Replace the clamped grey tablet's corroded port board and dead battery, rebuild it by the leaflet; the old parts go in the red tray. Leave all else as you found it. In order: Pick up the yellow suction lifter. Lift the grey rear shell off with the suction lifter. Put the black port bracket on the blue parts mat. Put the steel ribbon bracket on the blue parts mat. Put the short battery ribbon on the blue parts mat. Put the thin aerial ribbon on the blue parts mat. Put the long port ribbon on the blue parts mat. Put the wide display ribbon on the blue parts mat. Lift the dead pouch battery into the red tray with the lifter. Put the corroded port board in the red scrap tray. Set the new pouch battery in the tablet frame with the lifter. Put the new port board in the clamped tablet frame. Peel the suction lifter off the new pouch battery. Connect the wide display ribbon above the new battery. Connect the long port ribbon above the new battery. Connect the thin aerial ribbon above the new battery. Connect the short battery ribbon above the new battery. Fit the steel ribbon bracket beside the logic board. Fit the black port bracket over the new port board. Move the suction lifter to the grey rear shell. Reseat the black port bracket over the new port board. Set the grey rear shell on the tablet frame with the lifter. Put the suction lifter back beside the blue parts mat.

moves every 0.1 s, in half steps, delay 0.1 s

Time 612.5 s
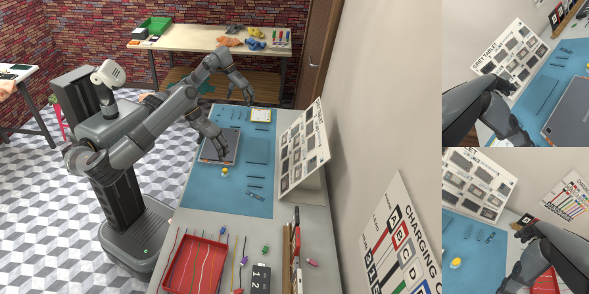C541 R490676457499600500586500449096t517487622i529606624m506607625r482607621e414651403 L519682550501600500414501551096t517513622i529394623m506393625r482393621e451695608

hold
R500496500 L500496500
R500486500e500488500 L500488500e500488500
R500474500e500474500 L500474500e500474500
R497464499e500464500 L498464501e500464500
R497456499e498458501 L497454499e502458499
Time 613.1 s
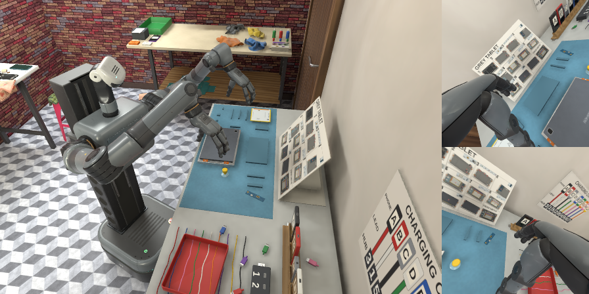C541 R490671457499600500586500449096t517487622i529606624m506607625r482607621e414646403 L519676550500600500414501551096t517513622i529394623m506393625r482393621e451690608

R500452500e499456503 L500452500e503454498
R500456500e501458502 L500456500e502458499
R500458500e500460500 L500458500e500458500
R500462500e500462500 L500462500e500460500
R500462500e500462500 L499462498e500462500
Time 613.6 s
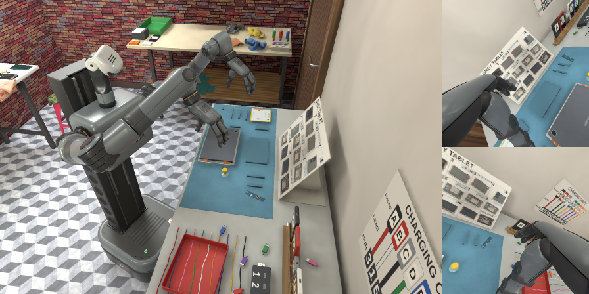C541 R490659457499600500586500449096t517487622i529606624m506607625r482607621e413634403 L519664550500600500414501551096t517513622i529394623m506393625r482393621e451678608

R500464500e500462500 L499462498e500462500
R500462500e500462500 L500462500e500462500
R499460498e500462500 L500460500e500462500
R499462498e500462500 L500462500e500464500
R500464500e500464500 L500466500e498464501
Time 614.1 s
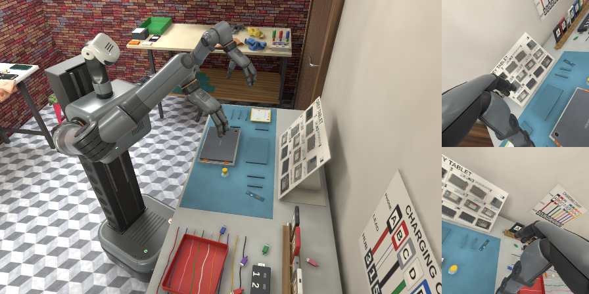C541 R490649457499600500586500449096t517487622i529606624m506607625r482607621e413625403 L519654550501600500414501551096t517513622i529394623m506393625r482393621e451670608

R500464500e500464500 L500466500e498464501
R500464500e500464500 L498462501e500464500
R500466500e502464499 L498464501e500466500
R500464500e501462497 L499464498e500462500
R500468500e501462497 L499468498e497464502
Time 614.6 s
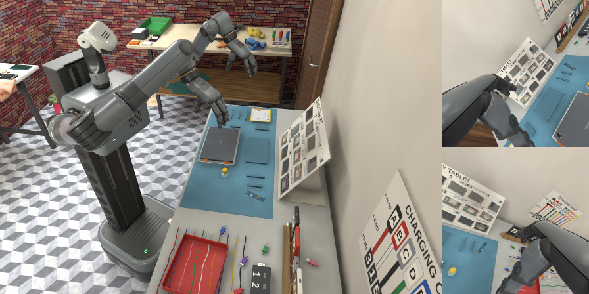C541 R491638457499600500586500449096t517487622i529606624m506607625r482607621e414613403 L519643550500600500414501551096t517513622i529394623m506393625r482393621e451657608

R499476498e501470497 L500478500e497474502
L500488500
hold
hold
hold
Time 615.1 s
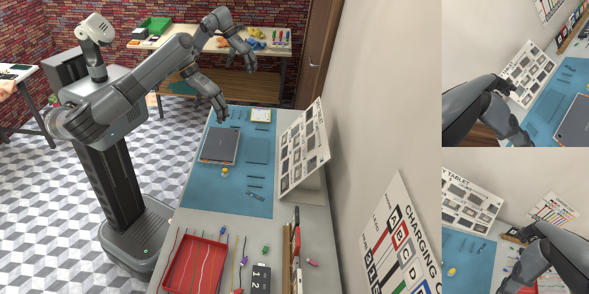C541 R490635457499600500586500449096t517487622i529606623m506607625r482607621e414609403 L519640550500600500414501551096t517513622i529394623m506393625r482393621e451654608

hold
R498498501
L500500500 B501500507
B503500520
R501500502 L501500502 B506500537
L501500504 B509500552
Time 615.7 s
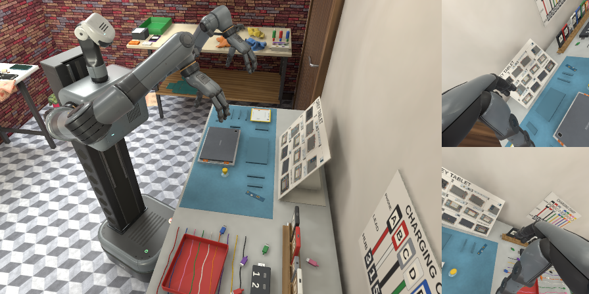C541 R493635460500600500588500452096t517487622i529606624m506607625r482607621e420609404 L518640554501600500412501548096t517513622i529394623m506393625r482393621e446654611

R503500505 L502502506 B510501562
L501502504 B511501569
R499498503 B512501570
B511501565
L499498498 B510501559
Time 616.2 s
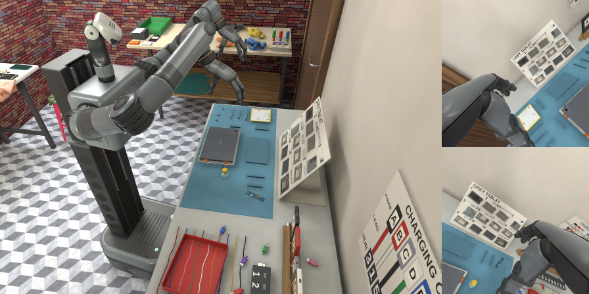C541 R506635489500600500597500475096t517487622i529606624m506607625r482607621e450609417 L507640587501600500403501525096t517513622i529394623m506393625r482393621e423654624

B508500548
B506500534
R498500497 L501498497 B503500517
hold
R498498494 L500498493
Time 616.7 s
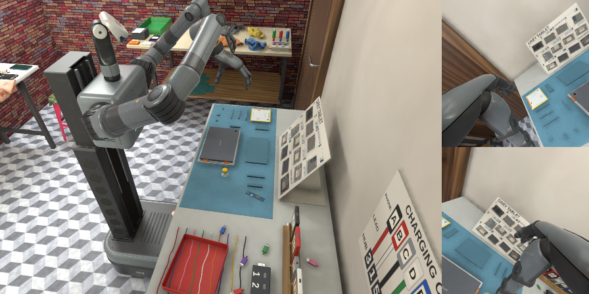C541 R510635506500600499599500489096t517487622i529606624m506607625r482607621e461609425 L497640603501600500401501511096t517513622i529394623m506393625r482393621e412654627

R499498496 L499498496
hold
hold
hold
hold
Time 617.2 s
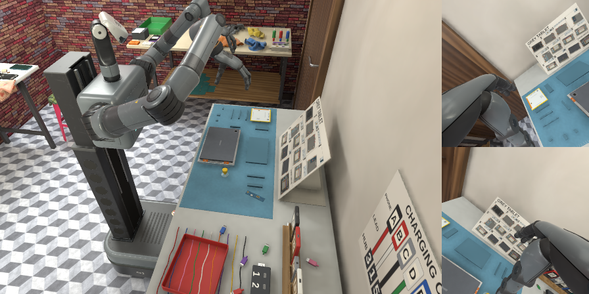C541 R509635505500600499599500488096t517487622i529606624m506607625r482607621e461609424 L498640602501600500401501512096t517513622i529394623m506393625r482393621e412654627

hold
hold
Lr501508501
Lr503537497
Lr505563472
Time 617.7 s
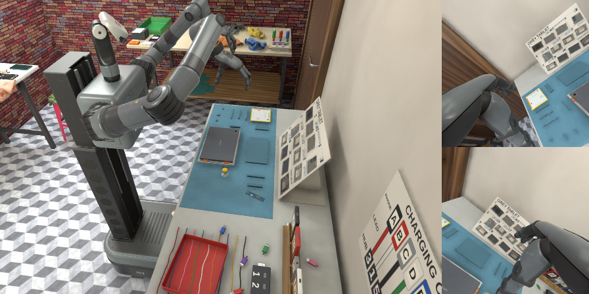C541 R509635505500600500599500488096t517487622i529606624m506607625r482607621e461609424 L498640602501600500401501512096t517513622i529394623m506393625r482398622e412654627

Lr504556453
Lr502530451
Lr500507470
Lr500500489
Lr500500496
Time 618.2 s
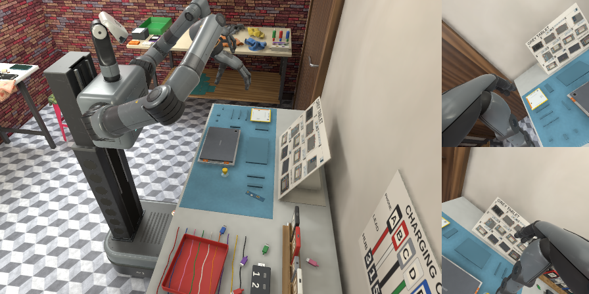C541 R509635505500600500599500488096t517487622i529606624m506607625r482607621e461609424 L498640602501600500401501512096t517513622i529394623m506393625r487460569e412654627

Rm500499500
Rm500485500r501492501
Rm500453486r503463497
Ri500499500m500444466r505437472
Rm500456454r504445451
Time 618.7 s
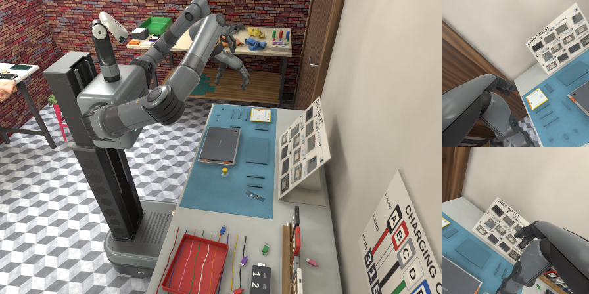C541 R509635505500600500599500488081t517487622i529606624m506564612r485570617e461609424 L498640602501600500401501512096t517513622i529394623m506393625r487460567e412654627

Rm500480463r502470454
Rr500493473
hold
Rr500500494
R498500501
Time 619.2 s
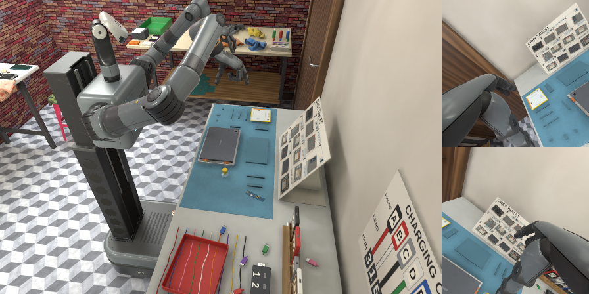C541 R509635505500600500599500488071t517487622i529605624m506544576r487540571e461609424 L498640602501600500401501512096t517513622i529394623m506393625r487460567e412654627

R496504505504498502500
R492512513511496505500
R488520522517494508500
R480526532523492513500e505520489
R471528543531492518500e506524487
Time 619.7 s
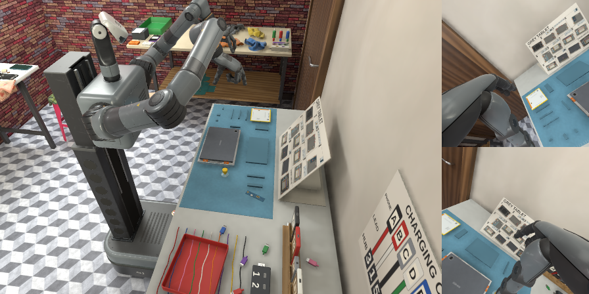C541 R506639510493599511599508493071t517487622i529605624m506544575r487540567e462613423 L498640602501600500401501512096t517513622i529394623m506393625r487460567e412654627

R461526550539492522500e508536483
R450522555548492528500e508544480
R442516557554494534500e508552476
R434504560561496541500e507560474
R430486558566500550500e503564472
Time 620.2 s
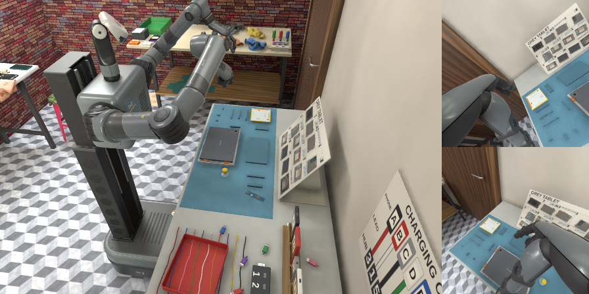C541 R491643527465578552593536509071t517487622i529605624m506544575r487540567e464625417 L498640602501600500401501512096t517513622i529394623m506393625r487460567e412654627

R430466551570504559500e499572469
R436444537575508566500e495578470
R449424521576512575500e490580466
R469408501579516587500e481586464
R493400476579520601500e473592463
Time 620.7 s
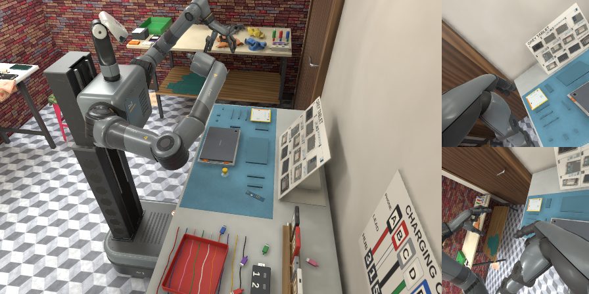C541 R475623537447495585558571540071t517487622i529605624m506544575r487540567e462645408 L498640602501600500401501512096t517513622i529394623m506393625r487460567e412654627

R508404451570518617500e466590463
R518420433561508632500e460588469
R527444422553498642500e454584470
R538470420548490645500e450578471
R547496419545486648500
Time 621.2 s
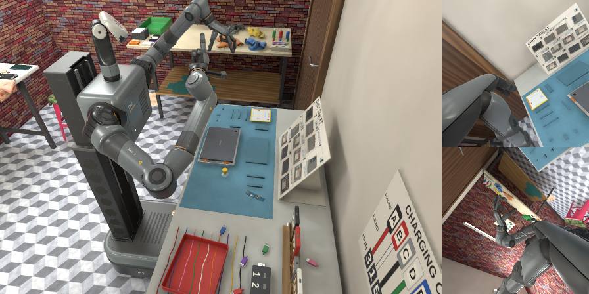C541 R483602519517424563470557577071t517487622i529605624m506544575r487540567e451667399 L498640602501600500401501512096t517513622i529394623m506393625r487460567e412654627

R549524422544480650500
R555550423544480650500
R579578412544496646500
R601600395537518632500
R600618383530532617500e425542480
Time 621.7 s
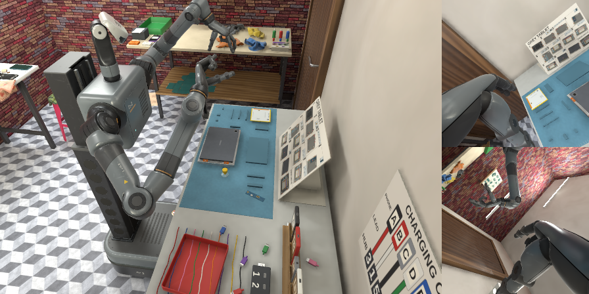C541 R506620494589484543455455577071t517487622i529605624m506544575r487540567e432682391 L498640602501600500401501512096t517513622i529394623m506393625r487460567e412654627

R579632380527538609500
R551642385525538603500
R523648389526538600500e429522487
R495644398523538593500e432520492
R473640405520538588500e435514493
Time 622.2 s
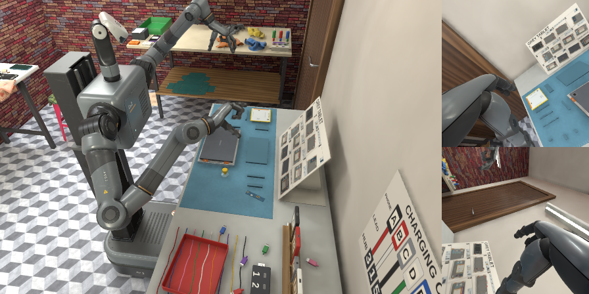C541 R517662462575564519540434563071t517487622i529605624m506544575r487540567e412689387 L498640602501600500401501512096t517513622i529394623m506393625r487460567e412654627

R458628415516536583500e441506491
R448616422511534574500e447500492
R441604426503532565500e452498493
R440588432499530556500e461496495
R441572436494528549500e468496495
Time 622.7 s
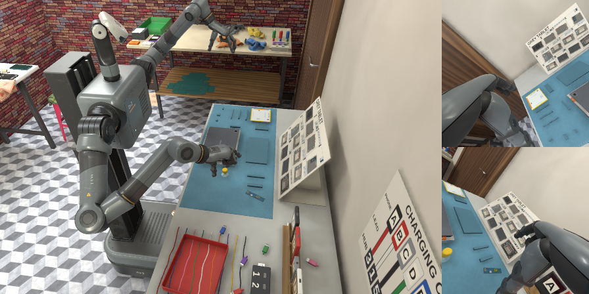C541 R501693441525596510589473538071t517487622i529605624m506544575r487540567e397690385 L498640602501600500401501512096t517513622i529394623m506393625r487460567e412654627

R445560443493522543500e473494496
R449550452494518538500e476494497
R454538459495516532500e481494496
R460528469495512525500e485496496
R471520478495510518500e489496498
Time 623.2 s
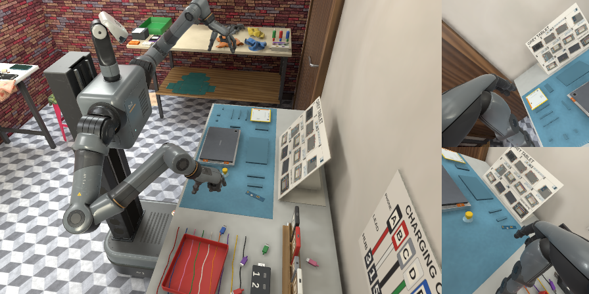C541 R487706429493600504597506522071t517487622i529605624m506544575r487540567e390689385 L498640602501600500401501512096t517513622i529394623m506393625r487460567e412654627

R480512484496506512500e493498500
R490506492498504508500e496500498
R496502498
R500500500500500500500
hold
hold
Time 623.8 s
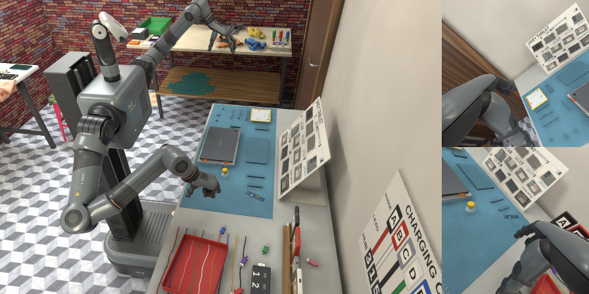C541 R484708427487599503597512519071t517487622i529605624m506544575r487540567e389689385 L498640602501600500401501512096t517513622i529394623m506393625r487460567e412654627

hold
L502504499
L508510497498500501500
L513518494497502502500e511512498
L519526490496504501500e512520497
R500500500 L526534485496504501500e514522496
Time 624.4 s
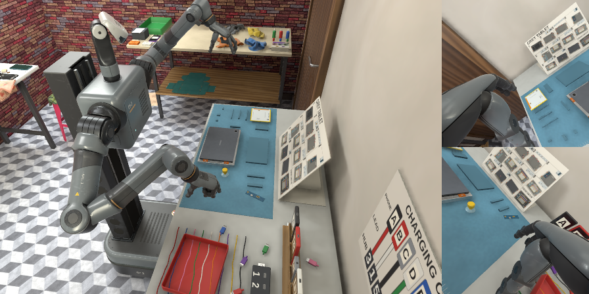C541 R484708427487599503597512519071t517487622i529605624m506544575r487540567e389689385 L500643601500600498401500513096t517513622i529394623m506393625r487460567e413656627

L532542479494506502500e520524494
L535550470494508502500e522528493
L538556460494510502500e527534490
L542562451492512503500e532538486
L546566439492514503500e535540484
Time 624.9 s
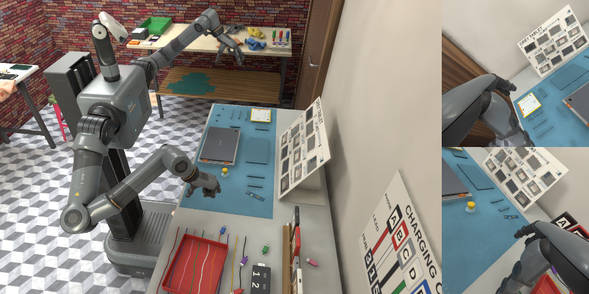C541 R484708427487599503597512519071t517487622i529605624m506544575r487540567e389688385 L509657592497600493402499520096t517513622i529394623m506393625r487460567e421664624

L545568422493516500500e542538480
L542568408493520500500e547536476
L539566395494522502500e549536472
L534564384496524501500e553536467
L526562373496528498500e553530465
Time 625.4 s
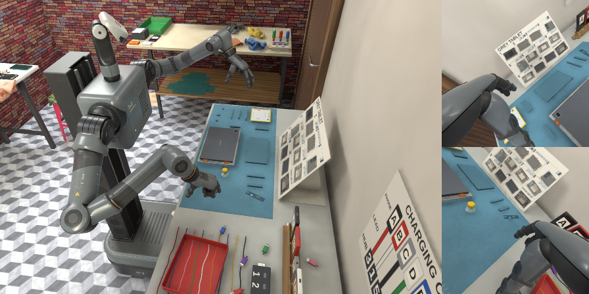C541 R484708427487599503597512519071t517487622i529605624m506544575r487540567e389688385 L521675568493599488408498538096t517513622i529394623m506393625r487460567e434674617

L516558365496530498500
L504554358498532497500
L493550356498532494500e553518457
L483546358500534493500e552512459
L473540365503534493500e551508457
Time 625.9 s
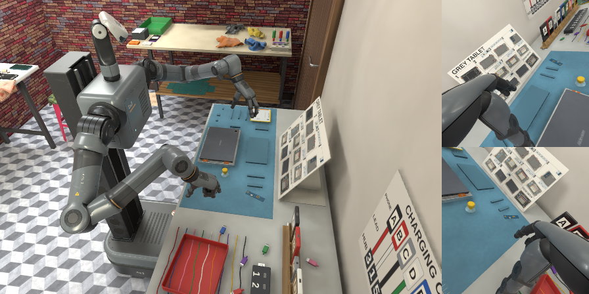C541 R484708427487599503597512519071t517487622i529605624m506544575r487540567e389689385 L523691529492599490423500564096t517513622i529394623m506393625r487460567e450679606

L467536373503532493500e546504457
L459536381503532493500e542502458
L455534396503530493500e537498461
L455530410503528493500e533496466
L455526424503524493500e528494470
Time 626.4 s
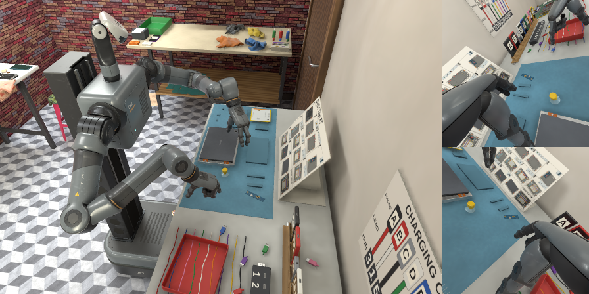C541 R484708426487599503597512519071t517487622i529605624m506544575r487540567e389689385 L513701497495600496446501584096t517513622i529394623m506393625r487460567e462678594

L460522440503520493500e522494476
L465520451504518495500e519494478
L471516464502514496500e515496483
L479510476501510497500e508498490
L490506488e504498495
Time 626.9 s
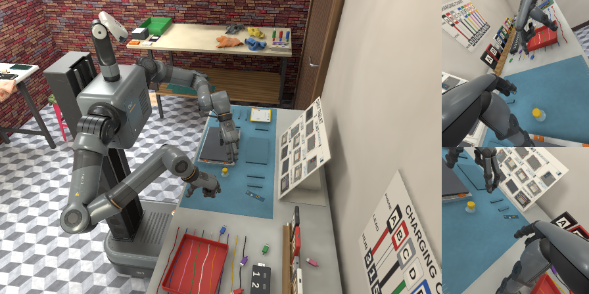C541 R484708426487599503597512519071t517487622i529605624m506544575r487540567e389689385 L504707483500600500461500592096t517513622i529394623m506393625r487460567e467677589

L497502495500502500500
L500500500
hold
hold
R500502500t500505502i499490502 L501524504t500495502i499505501m500506500
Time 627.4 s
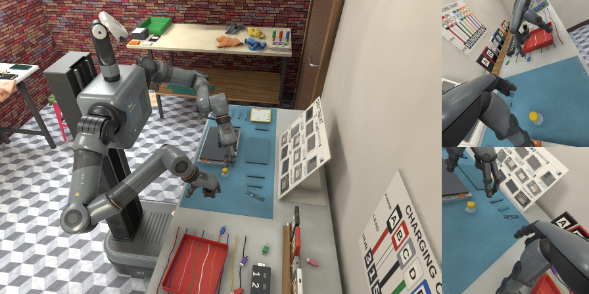C541 R484708427487599503597512519071t517487622i529605624m506544575r487540567e389689385 L503707482500600500462500593096t517513622i529394623m506393625r487460567e467677588

R501504502t500511502i499484500 L503548505499498498500t500489502i499511501m500511500
Ri499485498 L502554503t500489502i499511501m500512500
Rt500510500i499488492 L501546502t500490500i499512500m500512500
Rt500509496i499489486 L500528500t500490500i499512500m500512500
Rt500510491i499489487 Lt500490500i499512500m500512500
